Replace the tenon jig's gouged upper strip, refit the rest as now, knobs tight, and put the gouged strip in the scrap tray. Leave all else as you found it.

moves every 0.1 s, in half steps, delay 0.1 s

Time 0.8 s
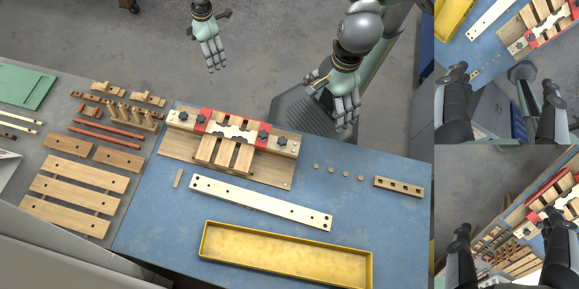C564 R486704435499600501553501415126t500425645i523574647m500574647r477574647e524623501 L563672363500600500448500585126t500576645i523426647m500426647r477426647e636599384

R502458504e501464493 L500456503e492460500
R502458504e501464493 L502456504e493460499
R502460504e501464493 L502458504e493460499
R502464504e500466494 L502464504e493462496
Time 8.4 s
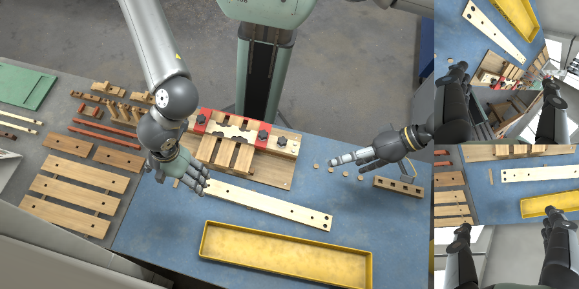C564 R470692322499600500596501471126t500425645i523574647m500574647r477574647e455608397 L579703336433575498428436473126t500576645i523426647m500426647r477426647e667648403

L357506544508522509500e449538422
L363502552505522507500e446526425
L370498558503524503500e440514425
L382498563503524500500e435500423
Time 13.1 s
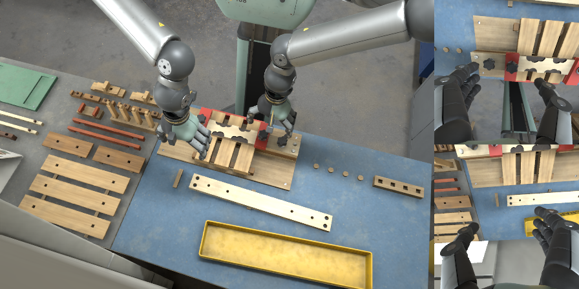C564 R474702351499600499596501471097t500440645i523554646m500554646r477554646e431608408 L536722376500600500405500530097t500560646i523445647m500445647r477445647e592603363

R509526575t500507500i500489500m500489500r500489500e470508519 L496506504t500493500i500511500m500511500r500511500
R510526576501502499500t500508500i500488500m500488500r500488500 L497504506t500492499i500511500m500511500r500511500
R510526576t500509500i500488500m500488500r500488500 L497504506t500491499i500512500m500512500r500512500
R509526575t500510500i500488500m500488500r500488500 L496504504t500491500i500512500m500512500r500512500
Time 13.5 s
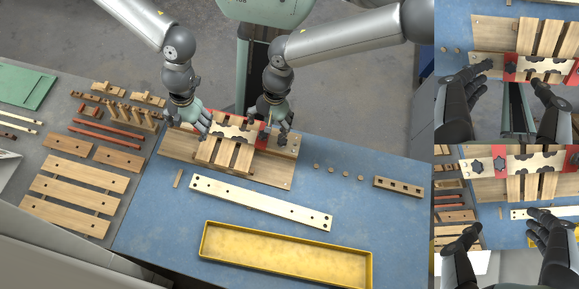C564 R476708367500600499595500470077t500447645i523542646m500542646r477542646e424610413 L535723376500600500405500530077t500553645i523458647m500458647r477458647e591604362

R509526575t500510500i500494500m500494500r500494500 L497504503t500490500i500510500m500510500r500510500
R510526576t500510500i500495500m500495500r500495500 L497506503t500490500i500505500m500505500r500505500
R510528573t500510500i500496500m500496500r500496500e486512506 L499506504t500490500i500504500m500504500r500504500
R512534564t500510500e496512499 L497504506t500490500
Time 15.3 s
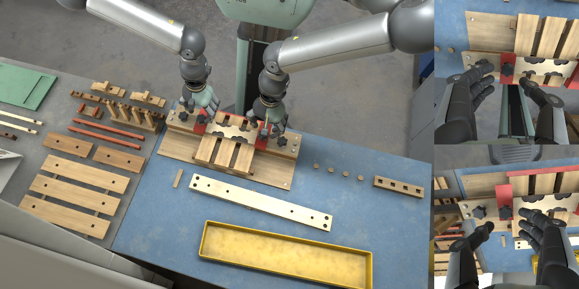C564 R482729392500600500595500470044t500468645i523529647m500529647r477529647e419622410 L533728377500600500404500529044t500532645i523470647m500470647r477470647e587607360

R502496504
R502496504
hold
hold
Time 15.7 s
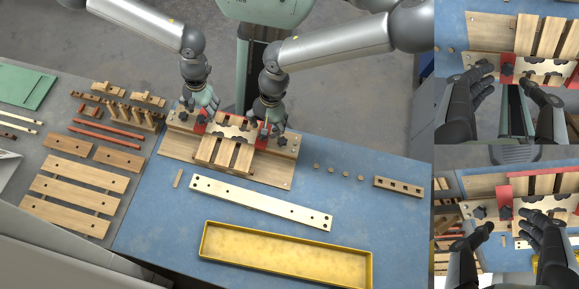C564 R482729392500600500595500470044t500468645i523529647m500529647r477529647e419622411 L533727377500600500404500529044t500532645i523470647m500470647r477470647e587607360

hold
R500502503500508500500t500501500i500499500m500499500r500499500 L500504503500514500500t500498500i500501500m500501500r500501500
R500508503500520500500 L500510503500530500500t500494499i500503500m500503500r500503500
R500514503500534500500 L500516503500546500500t500499500i500501500m500501500r500501500
R499520504500546500500t500501500 L499520501500560500500
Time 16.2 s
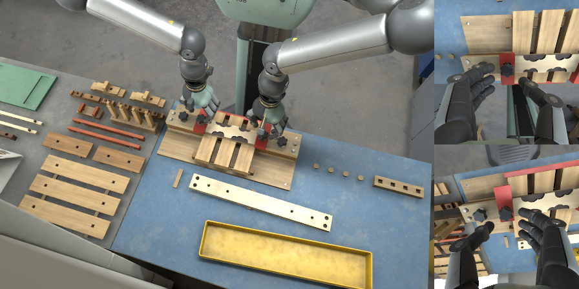C564 R482730392500600500592500460043t500468645i523529647m500529647r477529647e419623410 L533729377500600500410500543040t500530645i523472647m500472647r477472647e586608360

R499522504500554500500e501518493 L497522503500568500500i500499500m500499500r500499500e491520492
R500522506500556500500 L499522504500570500500e498530487
R502522504499558501500 L500524503500570500500e492526491
R500522506501558501500 L500524503500570500500e497528489
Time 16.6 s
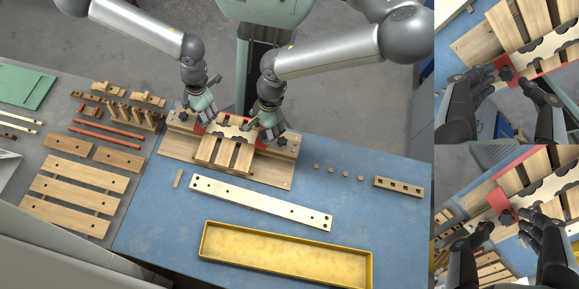C564 R481735393500600500569500428042t500469645i523529647m500529647r477529647e419627409 L532734378500600500442500581041t500530645i523471647m500471647r477471647e584612358

R500522503500556500500 L500520503500570500500e502534489
R500520503500554500500 L500518503500568500500
R500514503500552500500 L500514503500566500500
R501508501499550501500 L500510503500564500500
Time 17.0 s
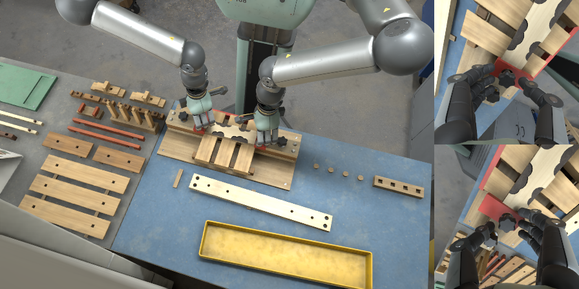C564 R481740393500600501533500406042t500469645i523529647m500529647r477529647e419632409 L532739378500600500490500599042t500530645i523471647m500471647r477471647e584617356

R500504503499538501500 L500504503500552500500
R501500501500524500500 L501500501500534500500
R501498501500512500500 L501500501500518500500
hold
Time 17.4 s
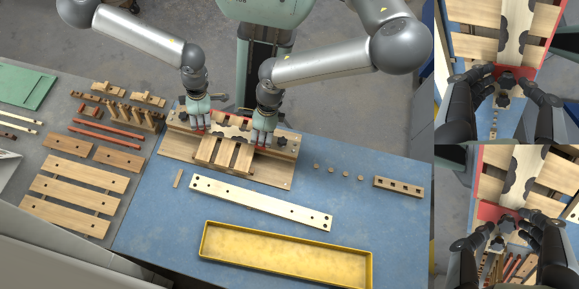C564 R481741393500600500508500400042t500469645i523529647m500529647r477529647e418635408 L532740378500600500524500597042t500530645i523471647m500471647r477471647e582617357

hold
R501498501500500500500
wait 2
R502500504500494500500t500504500i500497500m500497500r500497500 L503498503500492500500t500496500i500503500m500503500r500503500
R502500504500486500500t500507500i500493500m500493500r500493500 L503498503500486500500t500493500i500507500m500507500r500507500
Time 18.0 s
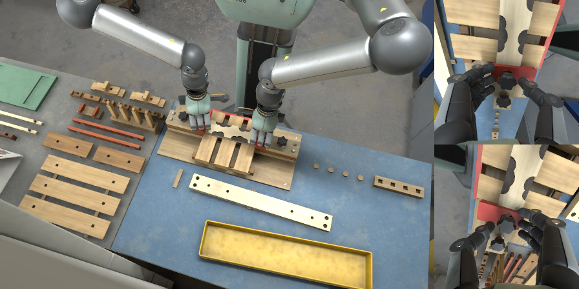C564 R481741393500600500508500400042t500469645i523529647m500529647r477529647e418635408 L532740378500600500524500597041t500530645i523471647m500471647r477471647e582617357

R500500503500486500500t500510500i500490500m500490500r500490500 L502500504500488500500t500490500i500510500m500510500r500510500
R501498501500492500500t500503500i500499500m500499500r500499500 L502500504500492500500t500497500i500501500m500501500r500501500
R501498501500494500500t500507498i500498499m500497499r500498499 L501498501500492500500t500492498i500503499m500504499r500503499
R500498503500486500500t500513495i500497498m500494497r500497498 L501498501500486500500t500486495i500505498m500508498r500505498
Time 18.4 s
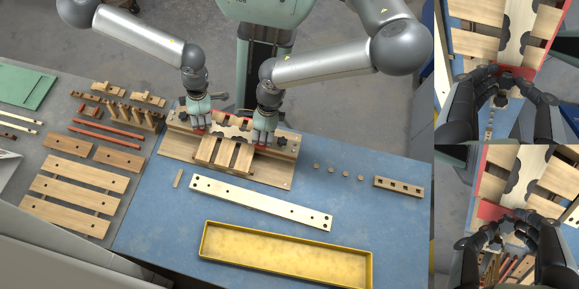C564 R481741393500600500516500401032t500475645i523522647m500524647r477522647e418635408 L532740378500600500516500599031t500525645i523478647m500476647r477478647e583617356

R501498501500448500500t500517493i500493497m500490497r500493497e505488497 L501500501500448500500t500482493i500509497m500511497r500509497
R501498501499406499500t500515494i500494498r500494498 L500498500499406501500i500507498r500507498e505512497
R503498500499386499500t500516495i500493499m500486497r500493499 L500498500499386501500t500483494i500506499m500514496r500506499
R503498500499382499500t500515495e508484497 L501498499499384501500m500515496
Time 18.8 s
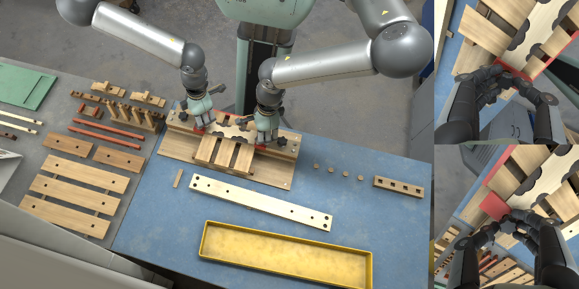C564 R481741394500600500560500420029t500479644i523517644m500525647r477517644e419633408 L532740378500600500468500595028t500521644i523485644m500475647r477485644e584619356

R506498500500384500500m500484496 L503498500500384500500i500503500m500516496r500503500
R507496501500382500500t500515495i500497500m500483496r500497500 L503498500500382500500t500484494m500518495r500503499
R506498503501382499500e510484495 L504498501499382501500i500502500r500503499e511518497
R504498504501382499500t500516494m500482495 L504498501499382501500t500484494m500519495
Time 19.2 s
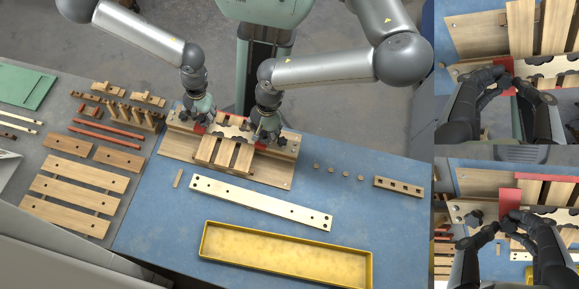C564 R481741393500600500600500495028t500479644i523512644m500525647r477512644e420630408 L532740378500600500407500536027t500520644i523488644m500475647r477487644e586624354

R506498505500384500500i500498499 L504498504499384501500
R506498505500384500500e512482495 L503498505500384503500e511518497
R505498507500382500500e512480495 L503498505501384501500
R503498508500382500500e508482497 L502498507501384501500
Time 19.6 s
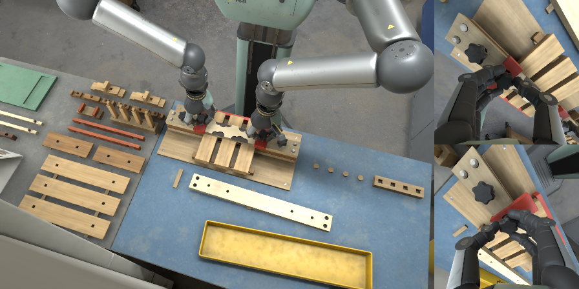C564 R481741392500600500568500573028t500480644i523511644m500525647r477511644e422626407 L532740377500600500412500452027t500520644i523489644m500475647r477488644e588627354

R503498508501382499500e504496498 L502498507499384501500
R500498508501382499500e496508502 L500498508499382501500
R499498510500382500500 L499498510499384501500
R498498509500384500500 L498498509500386503500
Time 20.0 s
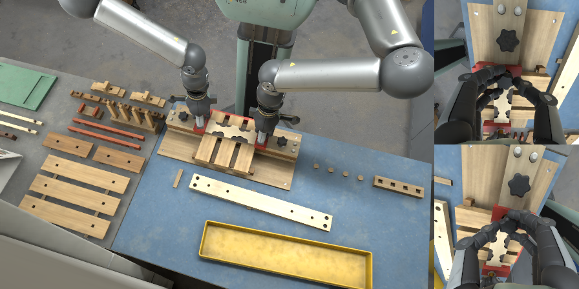C564 R482741392500600500487500599028t500479644i523511643m500525647r477511644e423624407 L533740377500600500481500402027t500520644i523489644m500475647r477488644e590631353

R498498509500384500500 L498498509500384503500
R496498507500382500500e492510503 L496498507500382500500e501516496
R495498506500384500500e492508503 L493498507500384500500e498512496
R495500506500384497500e501492501 L492498506499384501500e504514498
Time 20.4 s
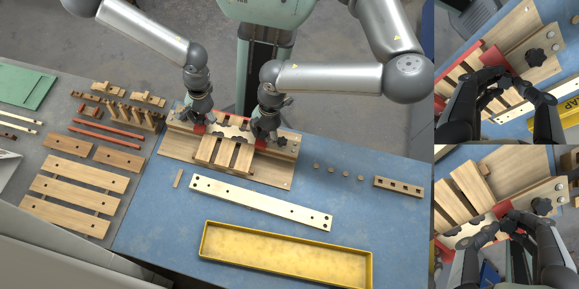C564 R482741393500600500416500554028t500479644i523511643m500525647r477511644e424624406 L534740377501600500563500422027t500520644i523489644m500475647r477489644e592635353

R493498505499382499500e501494501 L492498506499384501500e506516500
R495498503500384500500e492510503 L493498505499384501500e503514497
R493500502500384500500t500517494m500481495r500499500 L492498503499384501500e494494500
R494498500499382499500 L492498503499382501500e494490500
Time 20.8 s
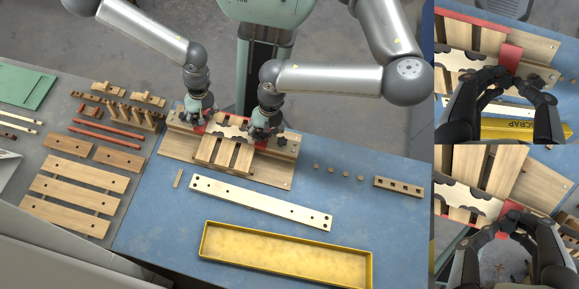C564 R482741393500600500405500470028t500479644i523511643m500525647r477511644e424624406 L534740378500600500600500498027t500521645i523489644m500476647r477489644e593638352

R494498500499384499500 L493498502499384501500e501500499
R496498499500392500500 L494498500499392501500t500482493r500500501
R497500497500430500500 L493498499499432501500
L496498499499474501500
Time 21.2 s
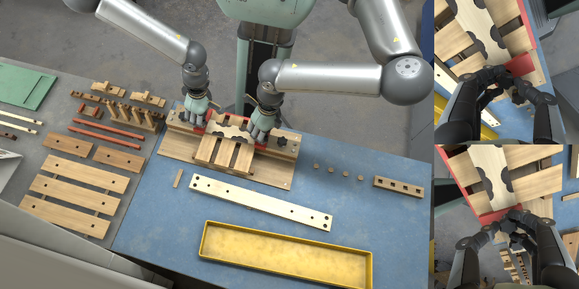C564 R481741394500600500455500410028t500479645i523511643m500525647r477510644e425621406 L533740378500600500571500571027t500521645i523489644m500476647r477489644e593638352

hold
hold
R500500500500500500500 L500500500500500500500
hold
hold
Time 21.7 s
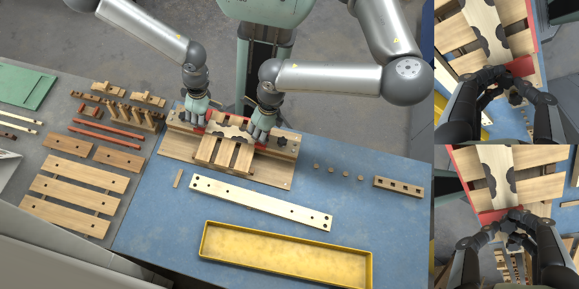C564 R481741394500600500460500408028t500479645i523511643m500525647r477510644e426621406 L533740378500600500567500574027t500520645i523489644m500476647r477489645e594638352

hold
R499498499500508500500t500514495i500500501m500483495 L496498499500508500500t500485494m500516495r500501499
R500498497500514500500t500506498i500500501m500493498 L494498497500516500500t500494498m500507498
R500500497500514500500t500499500i500500499m500501500 L494498497500514500500t500501500m500499500r500499500
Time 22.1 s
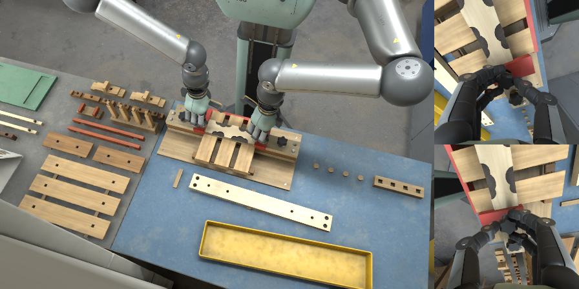C564 R481741394500600500457500410028t500479645i523511644m500525647r477510644e425621406 L533740378500600500569500572027t500521645i523489644m500476647r477489644e593638352

R498500496500518500500i500501500r500501500 L496498499500518500500i500499500
R499500499500554500500i500502500m500501500r500502500 L497500500500554500500i500498500r500498501
R499498499500596500500t500500499i500503500m500501500 L499500499500596500500t500499499m500498500r500498500e500486500
R500498500500616500500t500499499i500504500m500503500r500503500 L499498499500616500500t500500499i500497500m500497500r500497500
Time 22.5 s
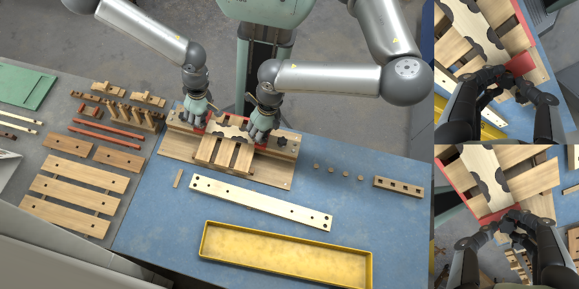C564 R481741393500600500433500426032t500477645i523511644m500526647r477511644e425622406 L533740378500600500587500549031t500524645i523488644m500475647r477488644e593638352

R500498500499618501500t500495500i500509501m500505500r500509501e490516502 L499498501500620500500t500504499i500491501m500494500r500491501
R500500500499618501500t500494500i500511502m500504499r500512502 L499500501500620500500t500505500i500488502m500496500r500488502
R501500501501618501500i500511502m500501499r500512502 L500498500500620500500t500505500i500489502m500498500r500489502e489480503
R500500503501618501500t500497500i500508502m500498499 L500498503501620499500t500503500i500492501m500501499r500492501
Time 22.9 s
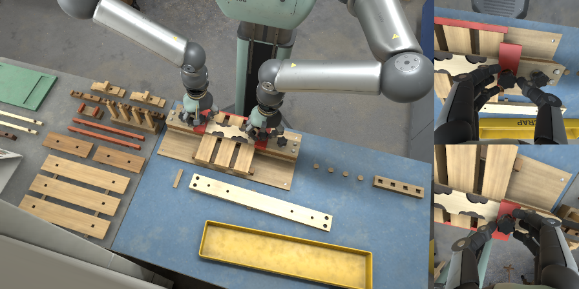C564 R481741393500600500400500506041t500472645i523520645m500530647r477520645e422626407 L533740378500600500593500464040t500528645i523479645m500470647r477479646e592635353

R500498503499616501500t500499500m500497500r500505501e496512502 L500498503501616499500t500501500i500496501m500503499
R502498504499616501500t500501500 L500498503500616500500t500499500
R501498501500616500500 L502498504500616500500i500499501e489482503
R501498501500616500500 L500500503500616500500i500499500
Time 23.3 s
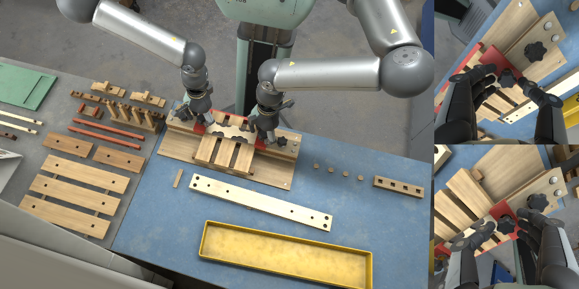C564 R481741393500600500441500580040t500470645i523526646m500528647r477526646e421629407 L533740378500600500531500405040t500530645i523474646m500472646r477473646e591631353

R500500503501616501500 L500500500500616500500
R500500503501618501500e496514502 L501500501500618500500e488482505
R501498501500616503500 L501498501499616499500
R501498501499618501500 L500498503499618499500
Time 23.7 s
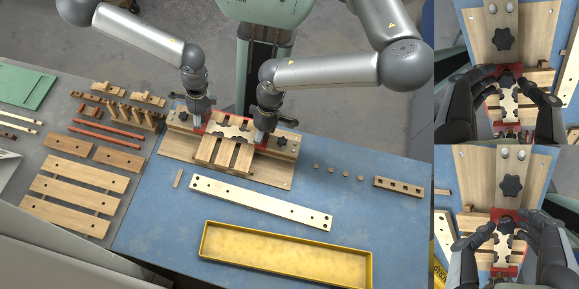C564 R481741393500600500523500597039t500471645i523526646m500527647r477526646e419633408 L532740378500600500447500415039t500529645i523473646m500473646r477473646e588627354

R503498503500618500500e495512503 L501498501501618499500
R500498503500616500500 L500498503501616499500
R501498501499618501500 L501498501500616500500e489480506
R500500503501618501500 L501498501500616500500
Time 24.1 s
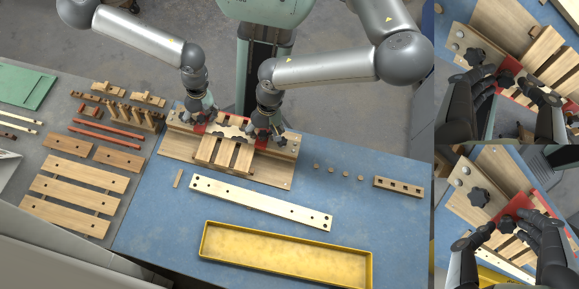C564 R481741393500600500590500544039t500471645i523526646m500527647r477526646e418635409 L532740378500600500401500486038t500529645i523473646m500473646r477473646e586623355

R500498503501616501500 L501498501500616500500
R501500501500618500500e496512502 L500500503501618499500e501502499
R501500501499616501500e501496499 L500500503501618499500
R501498501501618501500e505486497 L501498501500618500500
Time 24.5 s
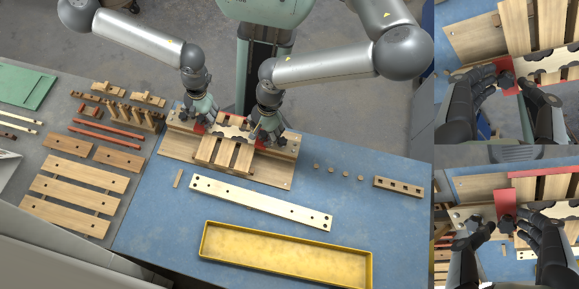C564 R481741393500600500591500459039t500471645i523526646m500527647r477526646e417639409 L532740378500600501426500567038t500529645i523473646m500473646r477473646e585620355

R503496503500616500500 L501498501500616500500
R500498503499616501500e496506502 L503498503500616500500
R500500503500610500500 L501498501500610500500
R501500501500568500500 L500500503500568500500
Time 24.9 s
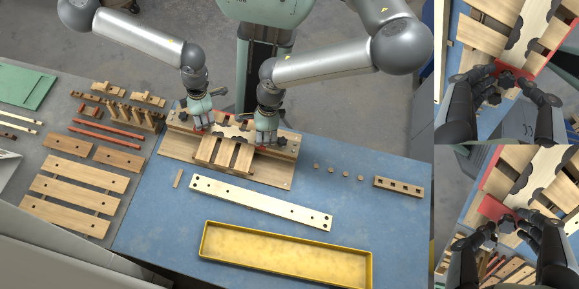C564 R481740393500600500529500404039t500471645i523526646m500527647r477526646e417638409 L533740378500600500503500600038t500529645i523473646m500473646r477473646e583617356

R500500503500526500500 L500500503
R501498501
L501498501500500500500
hold
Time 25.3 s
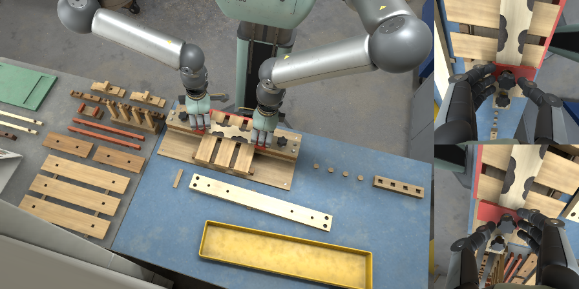C564 R481741393500600500508500400039t500471645i523526646m500527647r477526646e416639410 L532740378500600500523500597038t500529645i523473646m500473646r477473646e582616357

Rt500502500i500499500m500498500r500499500 L501498501500498500500t500498500i500501500m500501500r500501500
R500498503500492500500t500505500i500496500m500495500r500495500 L501498501500492500500t500495500i500504500m500505500r500504500
R501498501500486500500m500495500 L500500503500488500500
R501498501500488500500t500505500i500496500m500495500 L500500503500488500500t500495500i500504500m500505500r500504500
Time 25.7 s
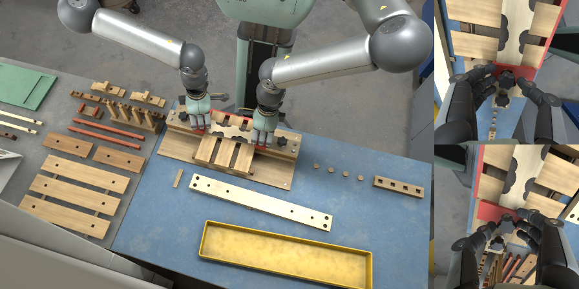C564 R481741393500600500512500401034t500473645i523524646m500525647r477524646e416639410 L532740378500600500520500598034t500527645i523475646m500475646r477475646e582616357

R500500503500492500500t500505500i500496500m500498500r500496500 L501498501500492500500t500495500i500504500m500505500r500504500
R500500503500494500500t500502499i500501500r500499500 L501498501500492500500t500499500i500501500m500501500r500501500
R501498501500486500500t500505499i500499500m500496499r500499500 L501500501500486500500t500496499m500502500
R501498501500448500500t500508497i500498499m500494498r500498499e505492497 L501500501499448501500t500493497i500502499m500503498r500501499
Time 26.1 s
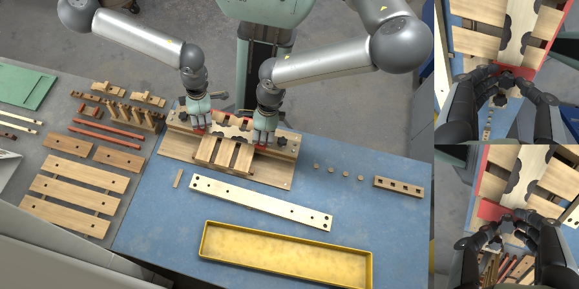C564 R481741393500600500519500402031t500476645i523522646m500524647r477521646e416639410 L532740378500600501512499599030t500525645i523478646m500477647r477479646e582616357

R501500501500406500500t500509497m500493498r500497499 L501498501499406501500t500490496i500503499m500505498r500503499
R501498501500388500500t500509497i500496499m500492498r500496499e507484495 L501498501500388500500t500491497
R501498501499384499500 L501498501500384500500t500491498i500503500m500507499r500503500
R501498501499384499500 L501498501499384501500t500492498
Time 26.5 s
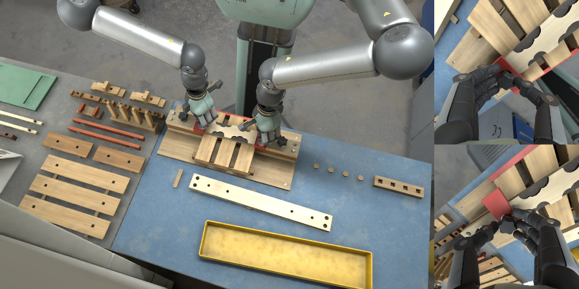C564 R481741393500600500577500436029t500478644i523519645m500524647r477518645e417637409 L532740378500600501447499585029t500523644i523480645m500476646r477481645e584620356

R503498503500386500500m500491498e507484495 L501498501499386501500m500508498e508516497
R503498503500384500500i500499500 L503498503500384500500t500492498i500502500m500510498r500502500
R503498503500384500500r500499500 L503498503500384500500
R503498503500382500500e507484495 L503498503500382500500
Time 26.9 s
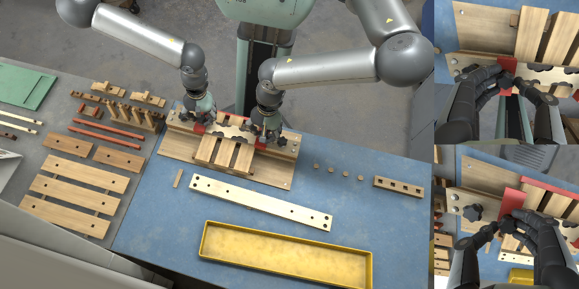C564 R481741393500600500599500517028t500478644i523517645m500524647r477517645e418634408 L532740378500600500401500514029t500522645i523483646m500476647r477483646e587624354

R502498504500384500500 L502498504499384501500t500491498
R502498504500382500500e508482497 L502498504499384501500e510516495
R502498504500384500500 L500498506499386501500
R502498504500382500500 L500498506500382500500
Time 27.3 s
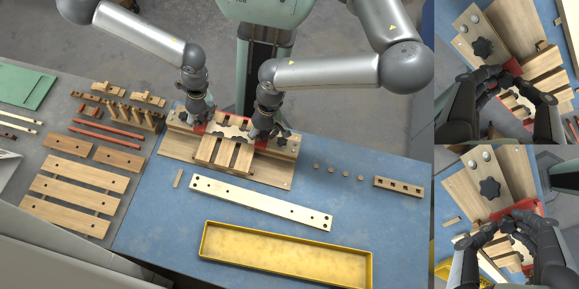C564 R481741393500600500550500587028t500478644i523517645m500524647r477516645e420630408 L533740377500600500425500434028t500522645i523483646m500476647r477483645e589628354

R500498506501386499500e507484498 L500498506500384503500e510516498
R500498506500386497500 L499498507500386503500
R500498506499382499500 L497498506499384501500
R499498504499384499500e511482497 L497498506500384500500e504518498
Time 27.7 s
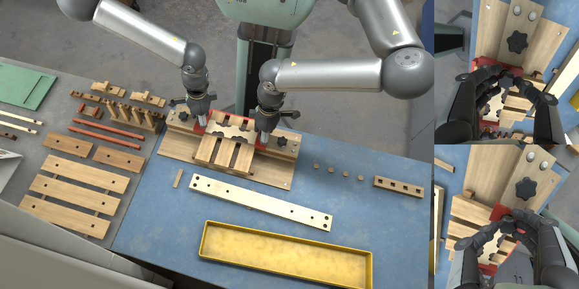C564 R482741393500600500467500594028t500478644i523517645m500523647r477516645e421627407 L533740377500600500502500400028t500522645i523483646m500476647r477483645e591631353

R499498504500384500500 L496498504499384501500
R499498504500384500500 L496500504499384501500
R497498503499382499500 L496498504500382503500e506518500
R497498503500384497500e495506503 L495498503500384503500
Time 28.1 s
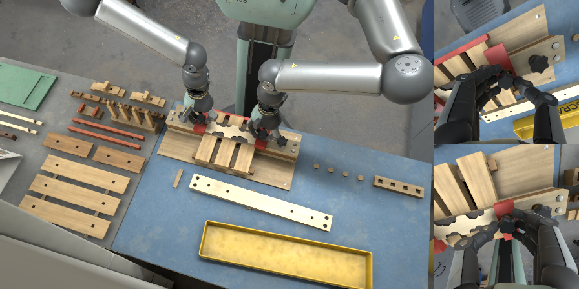C564 R482740393500600500406500535028t500478644i523517645m500524647r477516645e424624406 L533740378500600500578500438028t500522645i523483646m500476647r477483645e592635353

R497498503500386500500 L495500503499386501500
R497500503499384499500 L495498503499384501500e494494500
R499498501499384499500 L496498502499384501500e494484500
R499498501500384500500 L494498500499384501500
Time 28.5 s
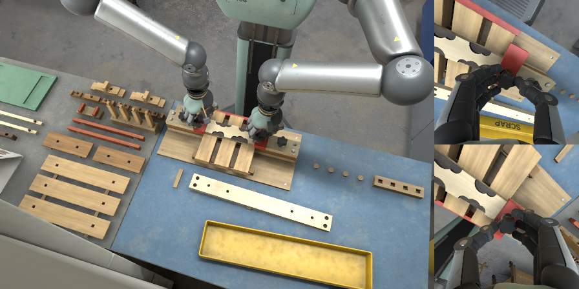C564 R482740393500600500413500451028t500478644i523517645m500524647r477516645e424623406 L533740378500600500598500519028t500522645i523483646m500476647r477483645e593637352

R499498501500392500500 L494498500499390501500e501508499
R499498501501432499500 L497498500500432503500
hold
L497498500500496500500
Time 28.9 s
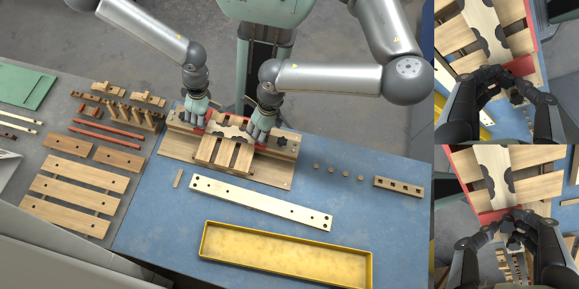C564 R481740393500600500458500409028t500478644i523517645m500524647r477516645e426620406 L533740378500600500568500573028t500522645i523483646m500476647r477483645e593637352

hold
hold
R500498500500506500500t500506499m500493498 L497500500499508501500t500492498m500507498
R500498500500512500500t500502500m500497500 L497500500499514501500t500497499m500502499
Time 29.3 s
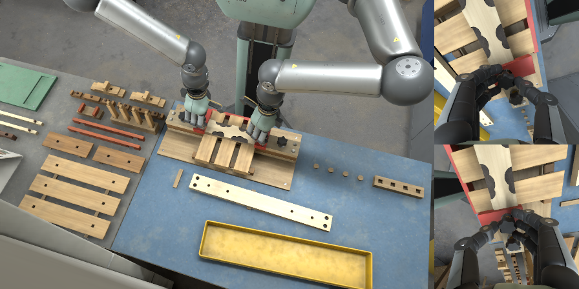C564 R481740393500600500458500409028t500478644i523517645m500524647r477516645e426620406 L533740378500600501568499573028t500523645i523483646m500476647r477483645e593637352

R500500500500512500500t500499500m500501500 L497498500500514500500t500501500m500499500
R499500501500516500500i500501500r500501500 L497498500500518500500i500499500r500499500
R499498501500554500500i500502500m500501500r500502500 L499498499500554500500t500501500i500498500m500499500r500498500
R501498501499594501500t500499500m500501500 L500500500499594499500t500501500
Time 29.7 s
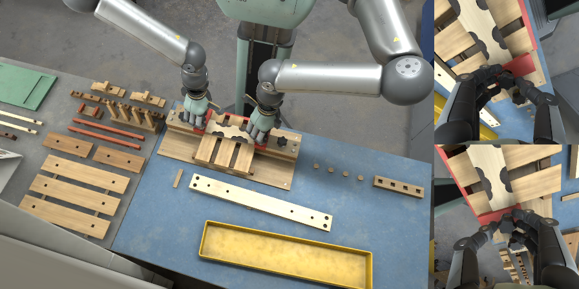C564 R481740393500600501445500416032t500475645i523517645m500525647r477516645e425621406 L533740378500600501578500563031t500525646i523483646m500476647r477483645e593637352

R501498501499612501500t500498499i500504500m500503500r500504500e493514502 L500500500499614499500t500502500i500496500m500496500r500496500e490482502
R501500501500616500500t500496499i500504500m500504500r500504500 L500498500500618500500t500505499i500493500m500495500r500493500
R501500501500618500500m500503500 L500498503500618500500i500492501m500497500r500493501e496480502
R500498503501618501500i500503500r500503500 L500498503501616499500m500500499r500494501
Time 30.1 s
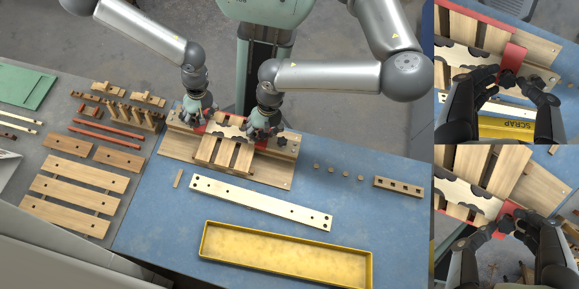C564 R481740393500600500401500485037t500473644i523521645m500528647r477520645e423624407 L533740378500600500599500484038t500528645i523478646m500472647r477478646e592634353

R500498503500616503500t500500501i500504501m500500499r500505501 L500498503501616499500t500501500
R500500503499616501500t500500501i500504501m500499499r500505501e494514500 L500498503500616500500t500499500m500501500e495484503
R501498501499616501500 L503500503500616500500i500499500
R501498501500616500500i500502501r500503501 L501500501500616500500r500499500e492482503
